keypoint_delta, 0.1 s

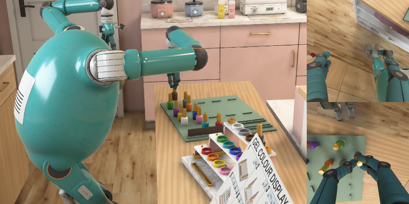R 69 649 1992, -2 100 6, -28 -7 96, 2, tips 0 -10 145, 12 7 146, -12 11 147. L -229 532 2169, 0 100 0, 42 0 -91, 126, tips 0 75 145, 12 -74 147, -12 -74 147. Base. Camera 750, -1 34 94, 100 4 0

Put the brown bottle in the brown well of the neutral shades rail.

R503453488501500503504500494t500510496i500494497m500492497 L500500500 B500500500
